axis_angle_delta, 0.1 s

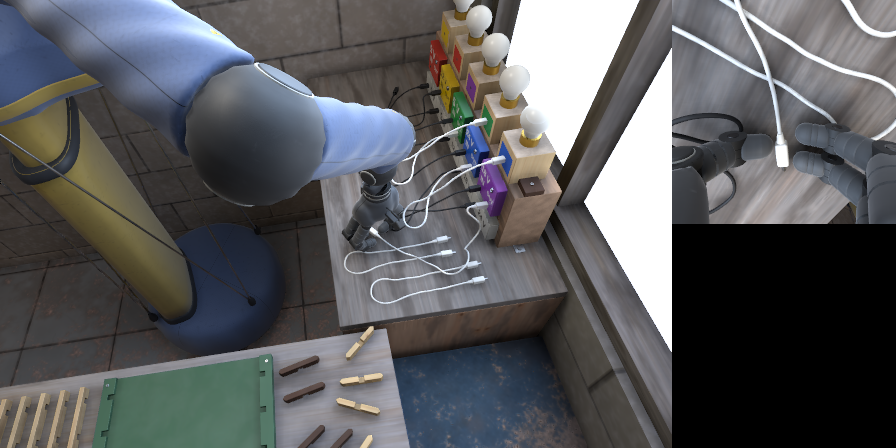R 522 -483 783, -2 7 -100, -98 -21 0, 20, tips 0 -22 159, 15 20 159, -15 20 160. Camera 297 -1047 1683, 14 57 -81, 93 -36 -10

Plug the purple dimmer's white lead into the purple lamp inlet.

position: 0.1 0.1 -0.1; rotation: 0.01 0.01 1.00 4.6; gripper: 1.1; thumb: 0.0 0.4 0.0; index: 0.0 -0.4 0.1; middle: 0.0 -0.4 0.0
